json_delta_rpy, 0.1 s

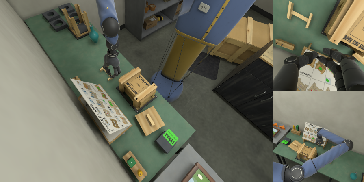R 737 -446 270, 21 -4 -98, -1 100 -5, 9, tips 0 -15 176, 15 22 178, -15 11 177. Base. Camera 1121 -84 1059, -40 -15 -90, -47 88 6

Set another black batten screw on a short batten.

{"arm": {"position": {"x": -8.0, "y": 20.8, "z": 0.4}, "rotation": {"roll": -0.8, "pitch": 0.2, "yaw": 5.9}, "grip": 0.04}}
